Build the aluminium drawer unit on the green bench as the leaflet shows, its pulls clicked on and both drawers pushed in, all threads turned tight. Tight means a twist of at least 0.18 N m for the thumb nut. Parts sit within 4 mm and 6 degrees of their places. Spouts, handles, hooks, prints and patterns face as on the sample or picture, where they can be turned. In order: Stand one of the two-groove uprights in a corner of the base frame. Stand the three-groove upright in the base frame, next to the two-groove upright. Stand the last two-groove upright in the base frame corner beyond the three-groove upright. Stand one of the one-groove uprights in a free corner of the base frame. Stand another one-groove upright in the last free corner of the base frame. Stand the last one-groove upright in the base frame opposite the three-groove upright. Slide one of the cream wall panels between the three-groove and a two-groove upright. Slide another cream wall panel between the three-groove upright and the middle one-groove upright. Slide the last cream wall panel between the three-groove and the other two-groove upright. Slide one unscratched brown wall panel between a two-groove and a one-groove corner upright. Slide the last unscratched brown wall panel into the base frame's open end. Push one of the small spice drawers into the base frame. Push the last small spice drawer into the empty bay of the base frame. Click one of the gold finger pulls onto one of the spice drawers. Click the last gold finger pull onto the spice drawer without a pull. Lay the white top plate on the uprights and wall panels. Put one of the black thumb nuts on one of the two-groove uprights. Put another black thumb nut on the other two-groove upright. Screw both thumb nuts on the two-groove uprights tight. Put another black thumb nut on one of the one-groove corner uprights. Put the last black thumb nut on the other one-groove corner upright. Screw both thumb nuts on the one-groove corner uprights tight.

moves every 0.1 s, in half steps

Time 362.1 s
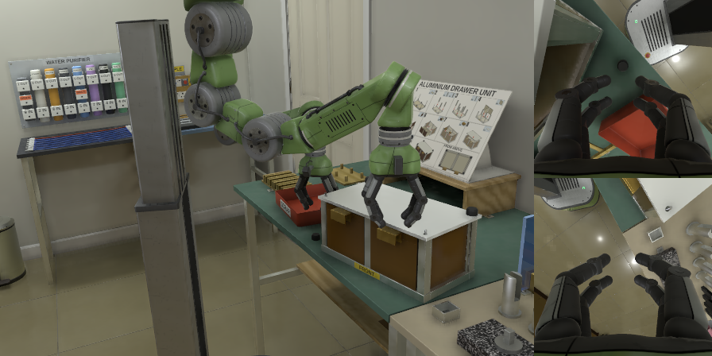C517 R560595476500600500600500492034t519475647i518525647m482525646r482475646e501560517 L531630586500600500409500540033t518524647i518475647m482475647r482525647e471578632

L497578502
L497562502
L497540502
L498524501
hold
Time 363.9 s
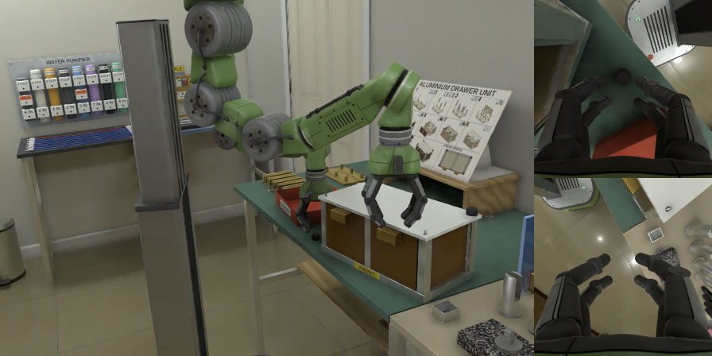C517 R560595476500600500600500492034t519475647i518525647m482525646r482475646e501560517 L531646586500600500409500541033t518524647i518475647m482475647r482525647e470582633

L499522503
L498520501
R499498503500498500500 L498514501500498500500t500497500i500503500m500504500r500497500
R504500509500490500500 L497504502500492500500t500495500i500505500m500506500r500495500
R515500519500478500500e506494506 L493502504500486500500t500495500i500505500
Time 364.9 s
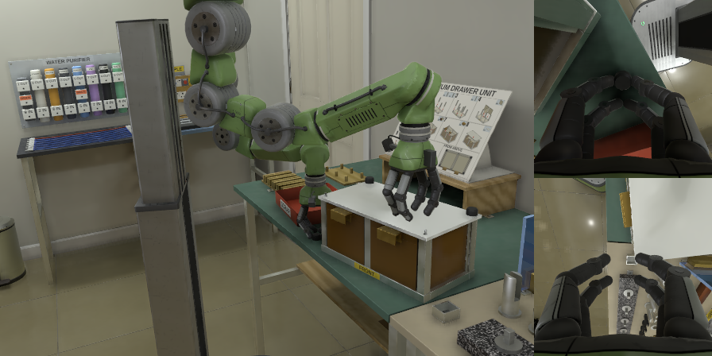C517 R575597492499600499584501555034t519475647i518525647m482525646r482475646e506556521 L531650586500600500403500523019t518517646i518482646m482495641r482506642e470583633

R558508589502408499500 L497476502t500478489i500532483m500521488r500479488
R553508592500408500500 L497450499t500482492i500528487m500514493r500486493
R549510595499408498500 L498430501t500483492i500526488m500511494r500489494
R544508601501408497500 L498410501t500484493i500524489m500510495r500490495
R539508604502408499500 L499400503t500485493i500523490m500509495r500491496
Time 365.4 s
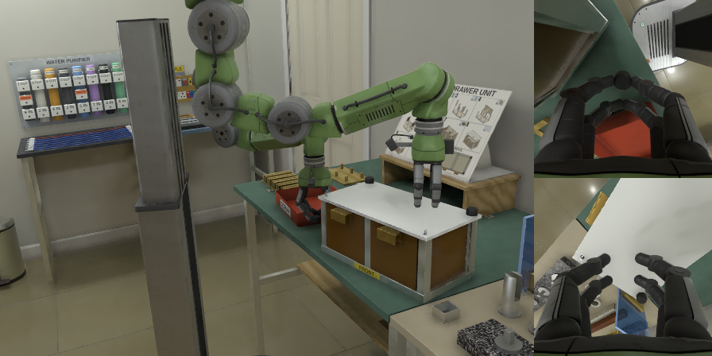C517 R588600517500600499516501599034t519475647i518525647m482525646r482475646e513554528 L530634586501600500402501522019t518517646i518482646m482495642r482506641e469581634

R536508606502408499500 L508402509501500502500t500486494i500522491m500508496r500492496
R532510609502408499500 L522412522
R525510611502410499500 L541430542t500485494
R520510615502410499500 L557446563m500509496r500491496
R513510616502408499500 L572460584
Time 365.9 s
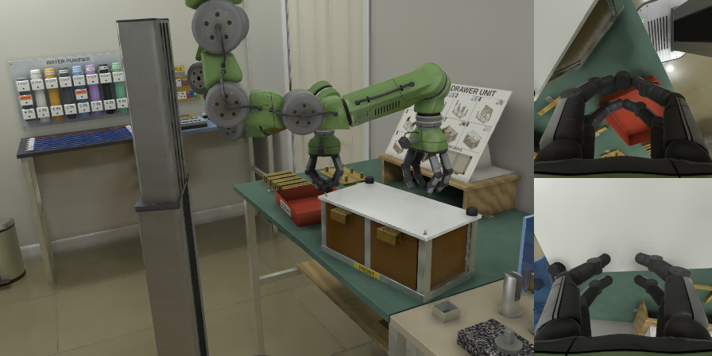C517 R596603546499600500438500579034t519475647i518525647m482525646r482475646e519551537 L540615596500600499402500522019t518517646i518482646m482495642r482506642e474575631

R507510618500408500500 L574470599
R501510620500408500500 L568474611
R496514619502410499500 L559474617
R491524615502414499500 L551474622
R486538604502420499500 L542474626t500486494i500521491m500508496r500492496
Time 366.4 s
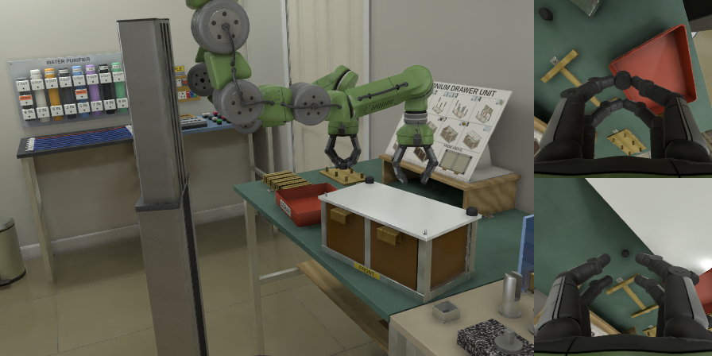C517 R596608576499600499400499510034t519475647i518525647m482525646r482475646e523549550 L557608626499600499402500522019t518517646i518482646m482495642r482506642e483570631

R485556585502436499500 L531474629
R487572559502454499500 L521474631
R492584532502474499500 L511476630
R496590512502490499500 L501476630
R497592499 L489476630
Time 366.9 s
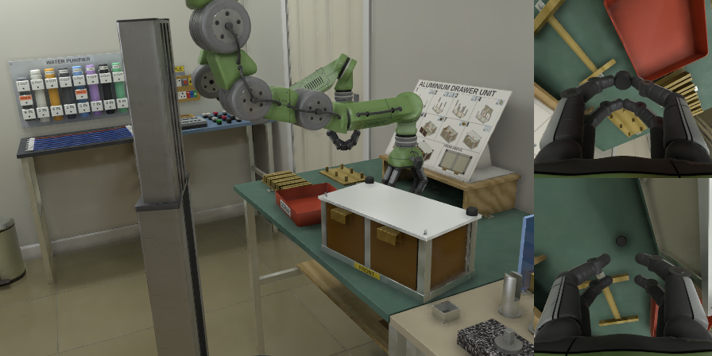C517 R594629588499600499402499479034t519475647i518525647m482525646r482475646e525553556 L561602660500600499402500522019t518517646i518482646m482495642r482506642e490564638

R498586497 L480476632
R498568494 L469476629
R499548496 L461476625
R499528496 L456480614
R497512495502500499500 L456480602
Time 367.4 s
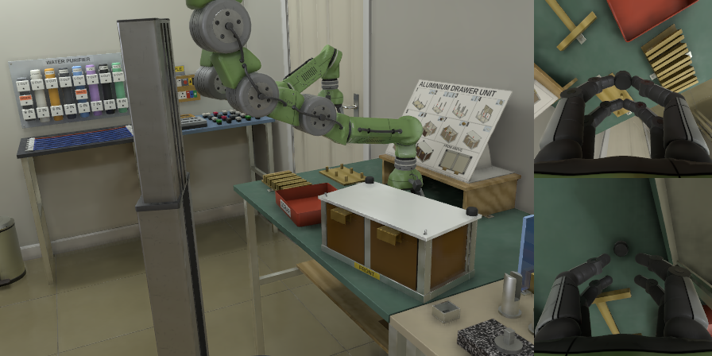C517 R594642588500600499402499480034t519475647i518525647m482525646r482475646e527557557 L552597692500600499402500522019t518517646i518482646m482495642r482506642e492559648

L462484576
R498500497 L471488551
L484494526
hold
hold
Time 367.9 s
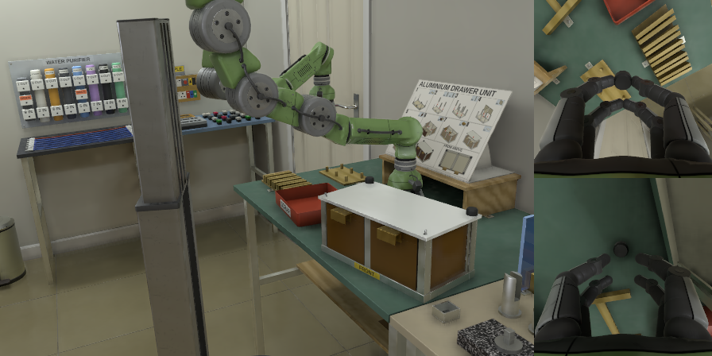C517 R594643588500600500402500480034t519475647i518525647m482525646r482475646e527558557 L548595702500600500402500522019t518517646i518482646m482495642r482506642e493556653

hold
hold
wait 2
R498498497 L498498497
R498498494 L498498494
R497498492
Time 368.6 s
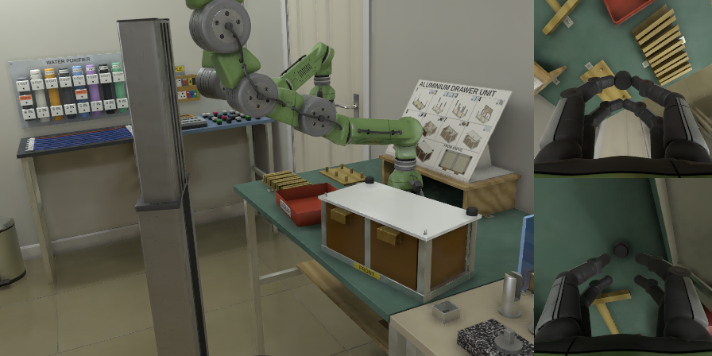C517 R594643587500600500402500480034t519475647i518525647m482525646r482475646e527558557 L548595701500600500402500522019t518517646i518482646m482495642r482506642e493557653

hold
L498496497
hold
hold
R499504498
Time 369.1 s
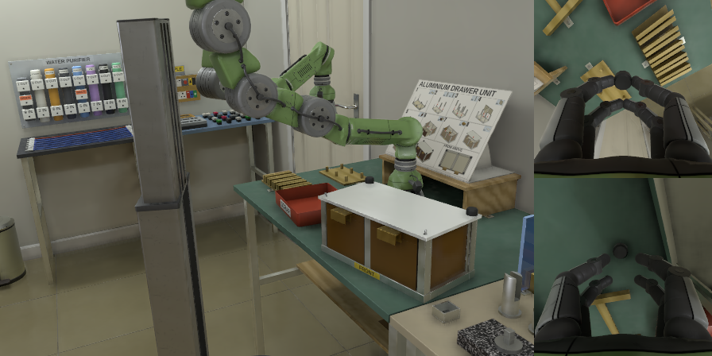C517 R594643587500600500402500480034t519475647i518525647m482525646r482475646e526558557 L548595701500600500402500522019t518517646i518482646m482495642r482506642e492556652

R501510497
R502516496
R502522496
R501524497
R499524498
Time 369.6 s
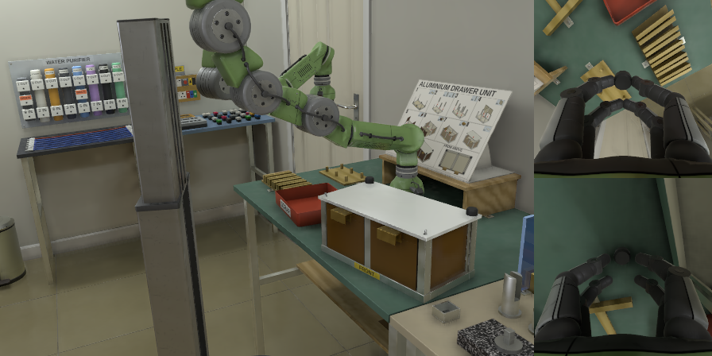C517 R595648587500600500402500480034t519475647i518525647m482525646r482475646e529558557 L548595701500600500402500522019t518517646i518482646m482495642r482506642e492556652

R499518498
R498512497t500504500i500497500m500498500r500503500
R498504497502492499500t500506500i500495500m500496500r500505500
R493502497500484500500t500506500m500496500
R493502497500482500500t500505500i500495500m500496500r500505500
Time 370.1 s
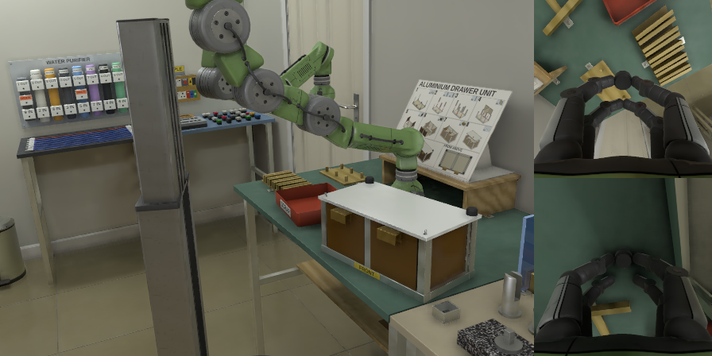C517 R595650587500600500404500473024t519481647i518522647m482521646r482480646e530558558 L547595701500600500402500522019t518517646i518482646m482495642r482506642e492556652

R495502496500480500500i500495500m500496500r500505500 L501498497
R494502494500480500500t500501500i500499500m500496500 L504494492
R492500496500482500500t500502499i500498499m500499500r500501500 L508488483500498500500
R493492497500488500500t500514494i500481493m500484493r500516493 L519484463
R495476496t500524488i500467484m500470485r500530484 L532486440500498500500
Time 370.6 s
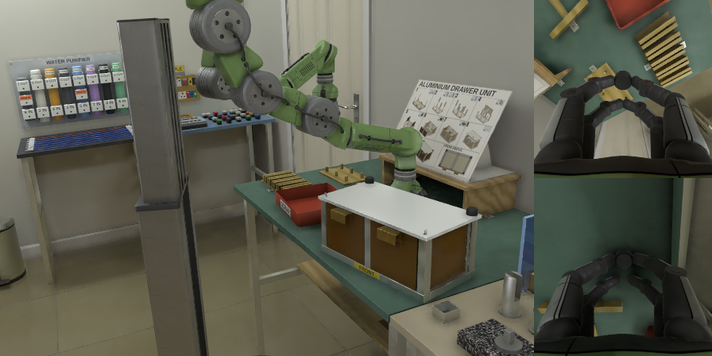C517 R594650586500600499408500461021t519483646i518520646m482515645r482487645e528558557 L550594698500600500402500521019t518517646i518482646m482495642r482506642e493556651

R498450497t500525488i500465482m500471484r500529483 L546494414500496500500
R498428497t500522490i500468485m500483492r500517491 L553502392
R499410498t500519492i500472487m500487494r500513494 L551506379500494500500
R496398498t500517493i500474489m500490495r500510495 L546506375499494498500
R498392497t500515494i500477491m500492497r500508496 L536508372499494498500
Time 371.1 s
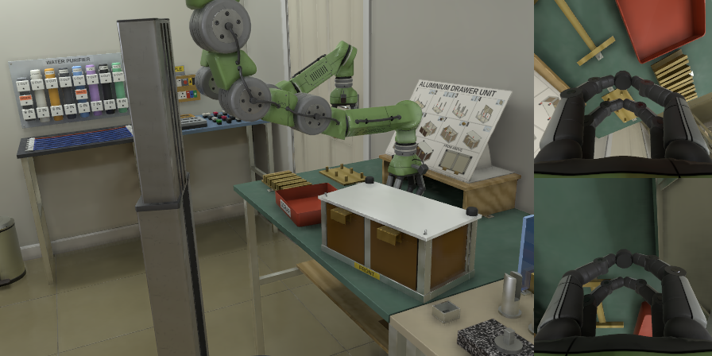C517 R594629586501600500408501460019t519484646i518519646m482506642r482495642e524556555 L564594668500600501401499516019t518517646i518482646m482495642r482506642e496558643

R496394491500496500500t500514495i500480493m500495498r500506498 L527510368499496498500
R492402474501490502500t500512496i500482494m500496499r500504499 L519510367499496498500
R486414451499484503500t500511496i500484494m500498499r500502499 L510508365497494499500
R481436421499474503500t500509497i500486495m500501500r500501500 L500508365497494499500
R473456395498466501500t500507498i500489497m500503501r500498501 L490510364499494498500
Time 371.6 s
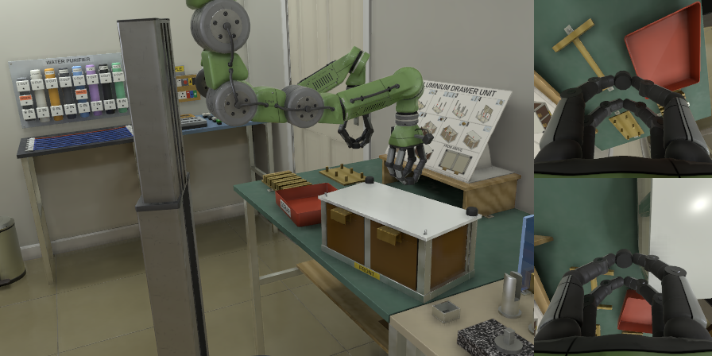C517 R591607574501600500415501447020t519484647i518520647m482508643r482494643e519550550 L567597634500600501401500512019t518517646i518482646m482495642r482506642e495562634

R468476377498458501500t500506498i500491498m500504502r500496502 L479510365499494498500
R469486369498454501500t500506498i500492498m500504502r500495502 L470508366
R467494365498454501500t500505498i500493498m500504501r500495501 L460510370498496501500
R467496365498454501500t500504498i500494498m500504501r500496501 L454510374498494501500i499521491
R468496367498454501500t500504499i500495499m500504501r500497501e469508461 L444512381497494499500i499521491
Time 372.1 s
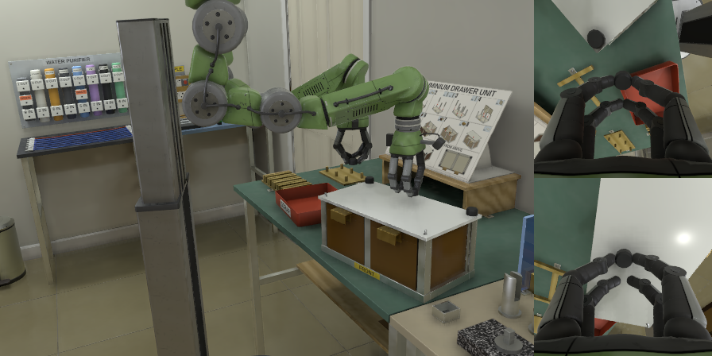C517 R584604544501600501439501421021t519483647i518520647m482513645r482488645e507549537 L559600603500600501400500507019t518517646i518482646m482495642r482506642e491565625

R468496367498454501500t500506498i500492497m500499500r500501500e475514464 L434512385497494499500i499521491
R466496368498454501500t500509496i500486495m500493497r500507497 L426512391497494499500i499521491
R466494368498454501500t500510496i500485495m500492497r500508497 L422510398498494501500i499521491
R467500373497454502500i500487496m500495498r500505498 L426514415498496501500i499521491
R470502380497458499500 L438514433498496501500i499521491
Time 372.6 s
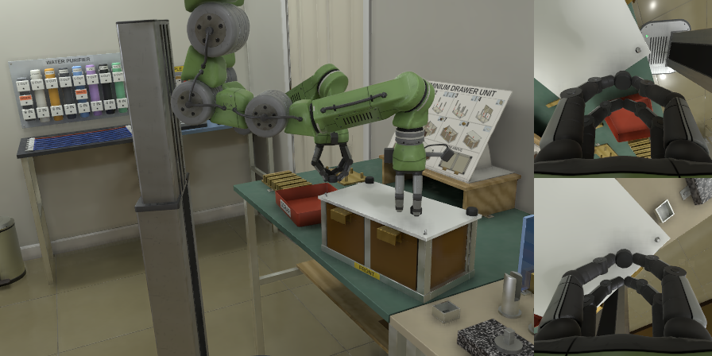C517 R576604508500600501479501402020t519484647i518520647m482508643r482494643e501549528 L540604574500600501400500502019t518517646i518482646m482495642r482506642e485568620

R477506405498466501500t500509497 L459514458i499521491
R482506430498476501500t500508497i500488496m500501500r500499500 L477512480i499521491
R490506461497486499500 L489506495i499521491
R494506485497494499500t500507498i500489497m500502501r500498501 Li499521491
Ri500488496m500501500r500499500 Li499521491
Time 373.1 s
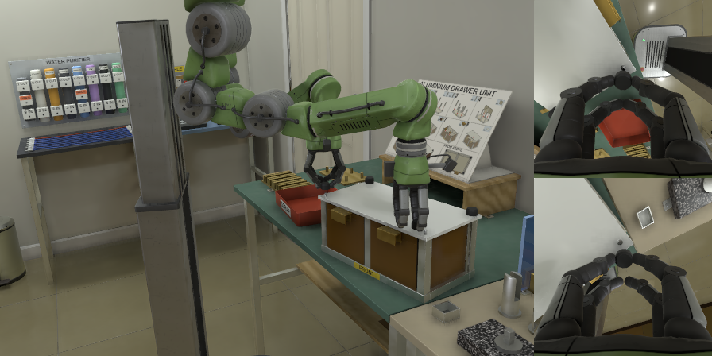C517 R573606494500600500494500400020t519484647i518520647m482510643r482492643e501549524 L536606569500600501400500501019t518517646i518482646m482495642r482506642e484571619

Rt500508497i500487496m500499500r500501500 Li499521491
Li498521491
Ri500489496m500500501r500499500 Li498521491
Rt500507498i500490497m500502501r500498501 Li498521491
R498498501 L498500501i498521491
Ri501491497m500502500r500498501 Li498521491
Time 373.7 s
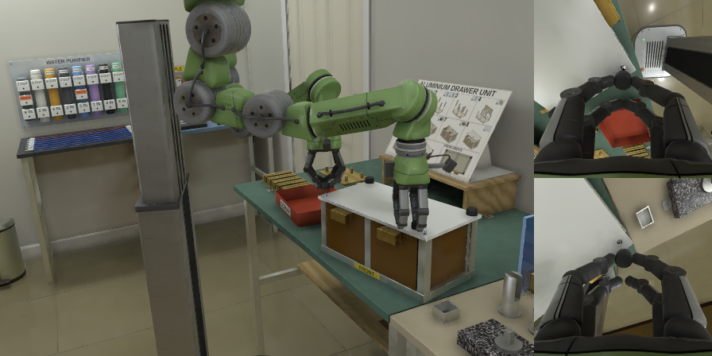C517 R573606494500600500494500400020t519483647i518520647m482510644r482491644e501549524 L536606569500600500400500501019t518517646i518482646m482495642r482506642e484571619

Rt500506498m500502501 Li498521491
Ri501493498m500503501r500497501 Li498521491
Rt499505498i501493498 Li498521491
R498498504i501493498 L498498504i498521491
R497498507t500506498i501492498m500499500r500500499 Li498521491
Rt500508497i501489497m500497499r500503499 L498500504i498521491
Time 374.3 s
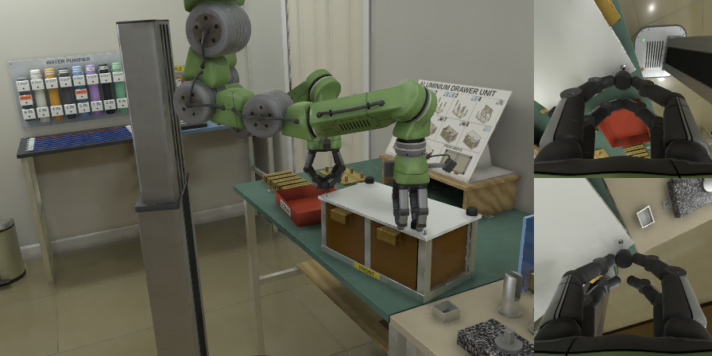C517 R573606495500600500494500400021t518483647i518520647m482513645r482489644e501549524 L536606570500600500400500501019t518517646i518482646m482495642r482506642e484571620

Rt500509497i501488496m500496498r500504498 L498500504i498521491
Li498521491
Rt500508497 Li498521491
R500498500t500507497i500489496m500500501r500500501 L497500499i498521491
R504500502 L497500495i498521491
R509502503e512508497 L498502489i498521491
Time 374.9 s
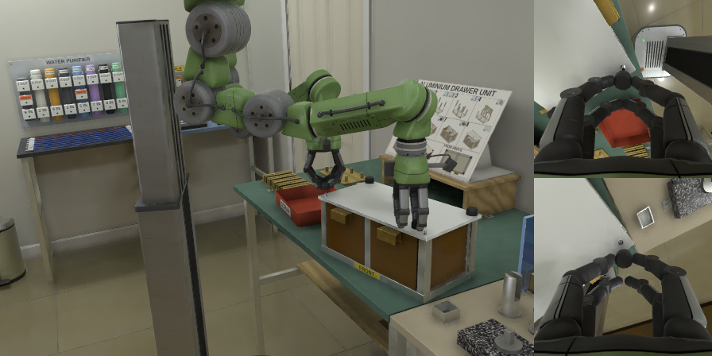C517 R573606495500600500494500400020t518484647i518520647m482510644r482492644e502549524 L535606569500600500400500501019t518517646i518482646m482495642r482506642e484571619

R516502506i500490497m500501500r500499500e518510495 L498504487t501485494i498521491e501496494
R519504507t500507498e519512497 L498508487i498521491e501492497
R515504504i500491497 L497508492i498521491
R505510504i500490497 L496512498i498521491
R499508503 L497510502i498521491
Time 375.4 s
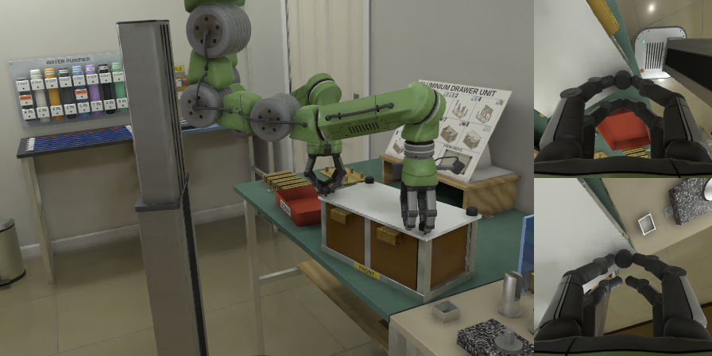C517 R577608496500600500494500400020t518483647i518520647m482511644r482491644e505551523 L535608566500600500400500501019t519517646i518482646m482495642r482506642e484571618

R497508502 L497508502i498521492
R497510502 L498504501t499486494i498521492
L498502501i498521491
R498508501 Li499521491
Li499521491
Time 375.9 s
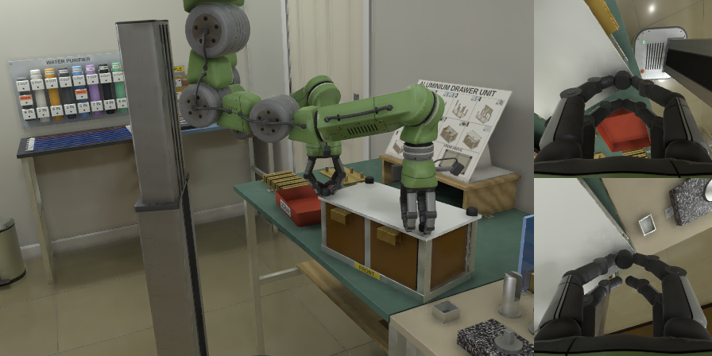C517 R577608496501600500494500400020t518484647i518520646m482511644r482491644e505551523 L535609566500600500400500501019t518517646i518481646m482495642r482506642e484572618

Li499521491
Rt500508498i500489497m500499500r500501500 Lt500486494i499522491
R496506501t500508497 Li499522491
R496502501 Li499522491
R496496501t501507498 Li499522491
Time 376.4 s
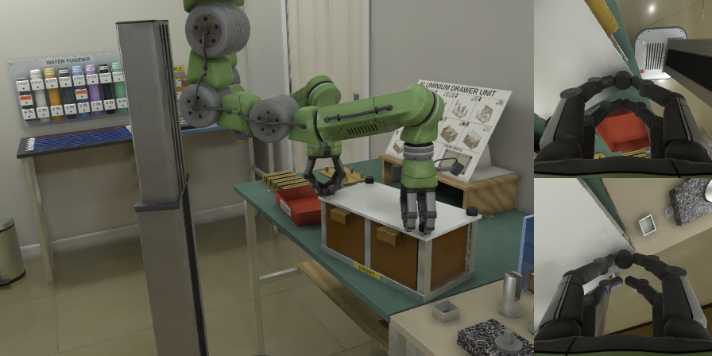C517 R577608496501600500494500400020t518484647i518520646m482510644r482492644e505551523 L535609566500600500400500501019t518517646i518482646m482495642r482506642e484572618

R496488501i499490497m500501500r500499500 Li499522491
R491484501t500506498i499490497 Lt500485494i499522491m500509496r500491496
R485484503i499491498m500502501r500498501 Li499522491
R478490503t500505498i499492498m500503501r500497501 Lt500484493i499522490m500510495
R478494503i499493498 Li499522490m500509495
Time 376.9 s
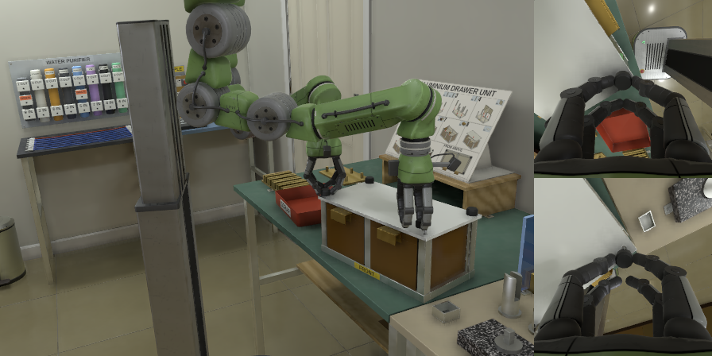C517 R575605496500600500494500400021t518484647i518520647m482512645r482490644e503550524 L535609566500600500400500501019t518517646i518482646m482495642r482506642e484572619

R479498502i499493498e488510503 Li499522491
R487500502i499491497m500500499r500501500e494512502 Li499522490e502500499
Rt500507497i499489496m500497499r500503499e500510500 Li499523490m500510495r500490495e500498500
Rt500508497i499488496m500496499r500504499 Li499523490
Rt500509497i499487496m500496499r500504498 Li499523490
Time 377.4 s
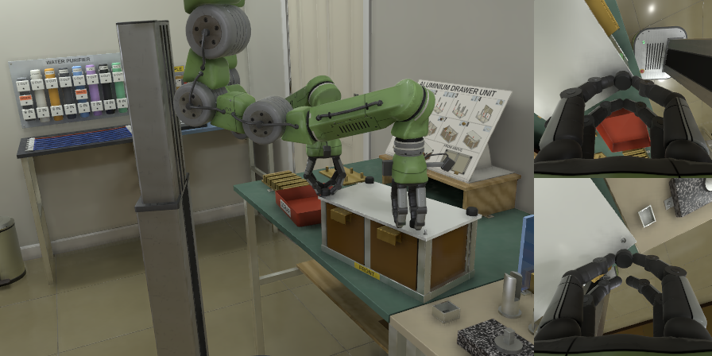C517 R572606496500600500494500400020t519484647i518520647m482511644r482491644e501552524 L535609566500600500400500501019t518517646i518482646m482495642r482506642e484571618

Ri499487496m500497499 Li499523490
R497498502i499488496m500499499 Li499523490
R499498503t500507498i499489497m500501501r500498501 Li499523490
R504500502i499490497m500502501 Li499523490
R510502500i499491497m500503501r500497501 Li499523490
R519502499t500506498i499492498m500503501r500497501 Li499523490
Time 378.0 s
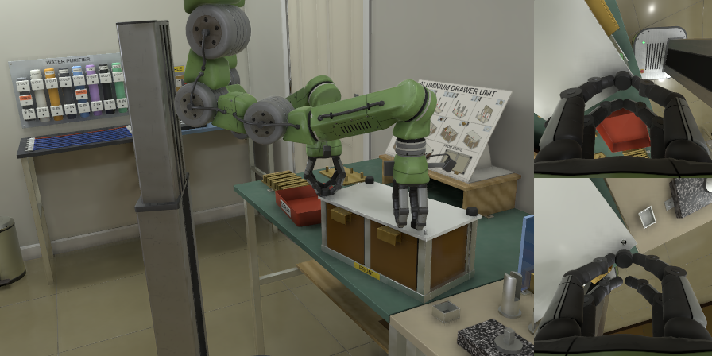C517 R573606496500600500494500400020t519484647i518520647m482510644r482491644e502552524 L535609566500600500400500501019t518517646i518482646m482495642r482506642e484571619

R520502501t500505498i499494498m500504501r500496501 Li499523490
R516504502r500497501 Li499523490
R508508502i499493498m500501500r500499501 Li498523490
R501510502t500507497i499489497m500497499r500503499 Li498523490
R498508501t500509497i500486496m500494498r500506498 Li498523490
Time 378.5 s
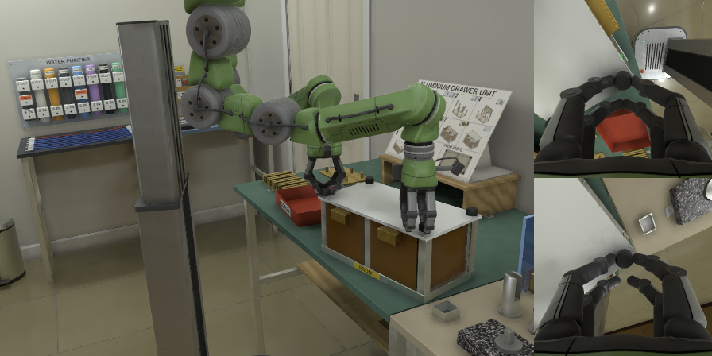C517 R577608496500600500494500400021t519484647i518521647m482514645r482488645e505553523 L535609566500600500400500501019t518517646i518482646m482495642r482506642e484571619

R498508501t500509497m500494498r500506498 Li498523490
R498508501 Li498523490
Rt500508497i500487496m500499500r500501500 Li498524490
Rt500507498i500489497m500502501r500498501 Li498524490
Rt500506498i500491497m500503501r500497501 Li498524490r500489495
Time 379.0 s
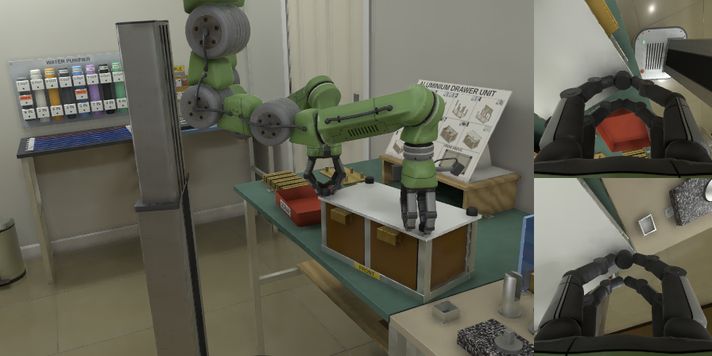C517 R577608496501600500494500400020t519484647i518520647m482509643r482493643e505553523 L535609566500600500400500501019t518517646i518482646m482495642r482506642e484571618

Rt500505498i500492498m500504501r500496501 Li498524490
Ri500493498m500504501r500496501 Li498524490
R497502502t500506498i500491498m500501500r500499500 Li498524490
R497494502t500509497i500486496m500496498r500504498 Li498524490r500490495
R496488501t500513495i500480493m500489495r500511495 Li498523490
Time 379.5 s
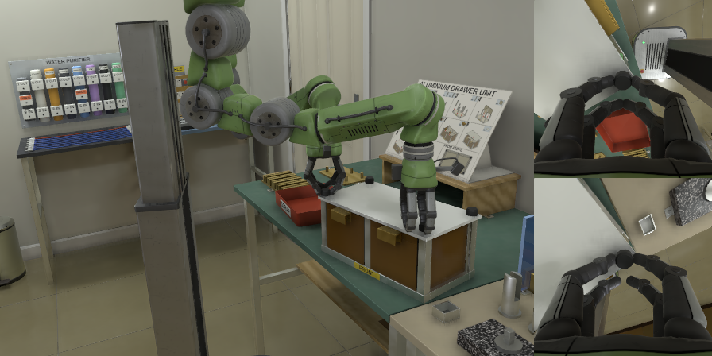C517 R577608496501600500494500400020t519484646i518520647m482511644r482490644e505553523 L535609566500600500400500501019t518517646i518482646m482495642r482506642e484571618

R491484501m500490496 Li498523490
R485484503i500482493m500495498r500505498 Li498523490
R478490503t500511496i500484494m500498499r500502499 Li498523490
R475496502t500510496i500485495m500499500r500501500 Lt500484493i498524490
R479498502t500509497i500486496m500500501r500500501 Li498524490
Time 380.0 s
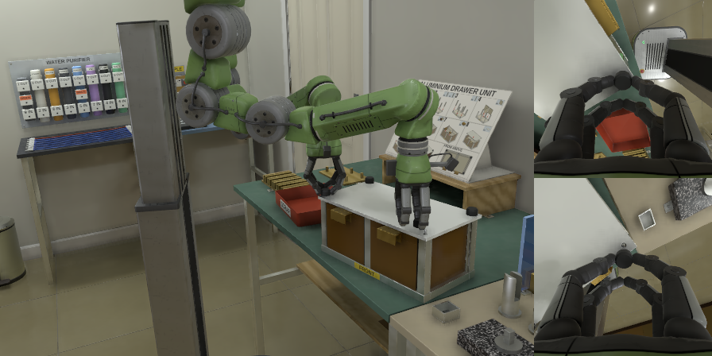C517 R574606496500600500494500400020t519484647i518520646m482508642r482494642e502552524 L535609566500600500400500501019t518517646i518482646m482495642r482506642e484571619

R488498503i500487496m500500501 Li498524490
Rt500508497i500488496m500501500r500499500 Li498524490
Rt500507497i500489496m500502500r500498500 Li498524490
Rt500506498i500491497m500503501r500497501 Li498523490
Rr500497501 Li498523490
Rt500509497i500488496m500499500r500501500 Li498524490
R498498501i500487496m500497499r500503499 Li498524490
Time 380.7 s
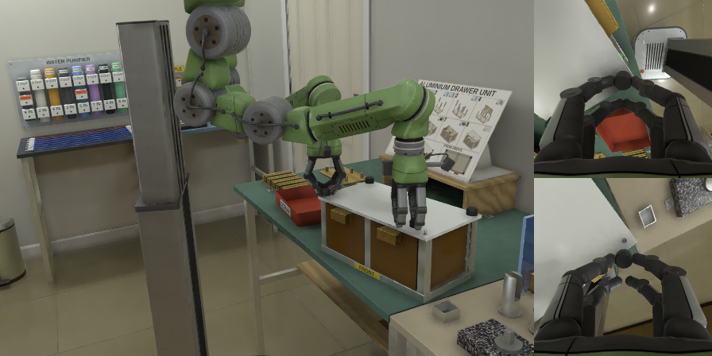C517 R572606496500600500494500400020t519483647i518520647m482511644r482491644e501552524 L535609566500600500400500501019t518517646i518482646m482495642r482506642e484571619

R503500501 Li498524490
R510502500i500488496m500499500r500501500 Li498524490
R519502499t500507497i500490496m500502500r500499500 Li498524490
R522502500t500507498i500491497m500503501r500497501 Li498524490
R517506500t500506498 Li498524490
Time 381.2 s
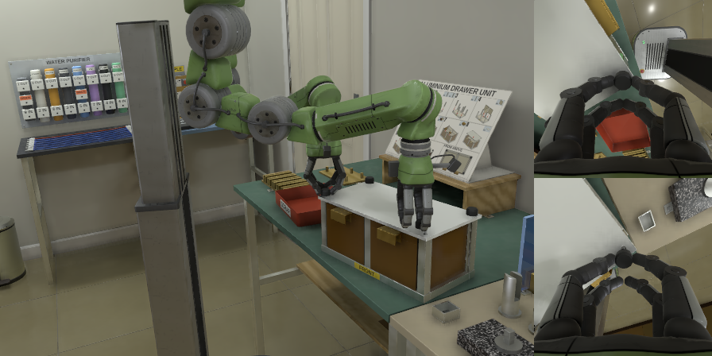C517 R575606496500600500494500400020t519484647i518520646m482509643r482493643e504552523 L535609566500600500400500501019t518517646i518482646m482495642r482506642e484571619

R508508502t500507497i499489497m500501500r500499500 Li498523490
R501510502t500508497m500499500r500501500 Li498523490
R498508501m500498499r500502499 Li498524490
R498508501t500509497i499486496m500496499r500504499 Li498524490
R497508502r500503499 Li498524490
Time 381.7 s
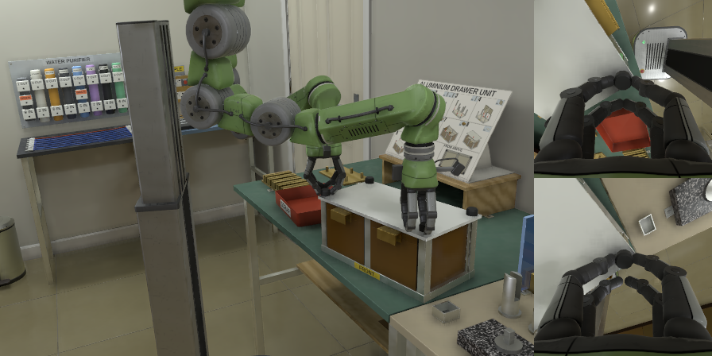C517 R577608496501600500494500400020t519484646i518520647m482509643r482493643e505553523 L535609566500600500400500501019t518517646i518482646m482495642r482506642e484571619

Rm500498499 Li498524490
Ri499488496m500501500r500499500 Li498524490
Rt500507498i499490497m500502501r500498501 Li498524490
Ri499491497m500503501r500497501 L498500501499500498500t500483493i498524490r500489495
Rt500506498m500503501r500497501 Li498524490
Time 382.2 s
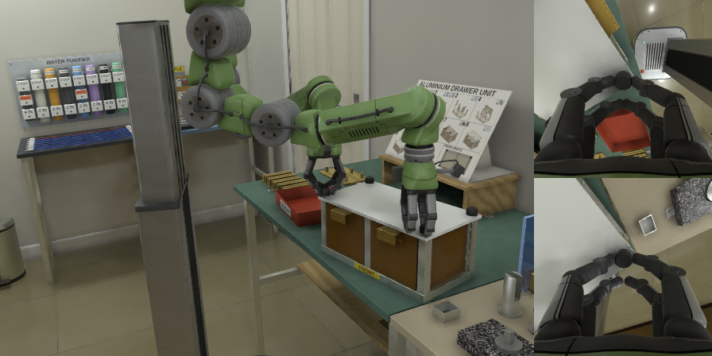C517 R577609496500600500494500400020t519483647i518520647m482510644r482492644e505554523 L535609566500600500400500501019t518517646i518482646m482495642r482506642e484572619

Ri500492498m500503501r500497501 Li498524490
R497500502501510502500t499505498i500493498m500503501r500497501 L499500503500510500500i498524490
R496500505501534502500t499506498i500492497m500501500r500499500 L504500502500532500500i498523490
R497500509500564500500t500507498i500491497m500499500r500501500 L508500502500560500500t500484493i498523490r500490495
R500500514500596500500t500509496i500488496m500496498r500504498 L513500498502588499500i498523490
